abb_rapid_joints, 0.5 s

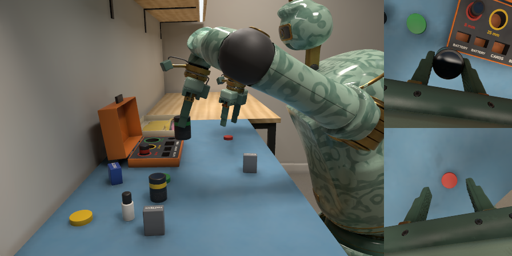R joints 149 45 -99 138 -108 110 -89, 438 -180 850, 17 -12 -98, -59 -81 0, 60. L joints 145 28 -93 106 -117 113 -133, 573 99 915, 31 5 -95, 12 -99 -1, 45. Torso joints 69. Base. Camera 467 864 1087, 10 -96 -24, -99 -10 -3
T_ROB_R: MoveAbsJ [149.5,44.9,-98.6,138.3,-107.7,109.9,-88.9], vmax, fine, tool0;
T_ROB_R: g_MoveTo 59.9;
T_ROB_L: MoveAbsJ [144.9,28.3,-93.2,106.4,-117.1,112.7,-132.8], vmax, fine, tool0;
T_ROB_L: g_MoveTo 45.2;
Set_torso [69.3];
Set_base [0.0,0.0,0.0];

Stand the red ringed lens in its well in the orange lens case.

T_ROB_R: MoveAbsJ [149.4,45.0,-98.6,138.3,-107.7,109.9,-88.9], vmax, fine, tool0;
T_ROB_L: MoveAbsJ [142.4,9.5,-95.6,81.6,-117.9,109.8,-136.0], vmax, fine, tool0;
T_ROB_L: g_MoveTo 30.1;
Set_base [0.0,0.2,0.0];
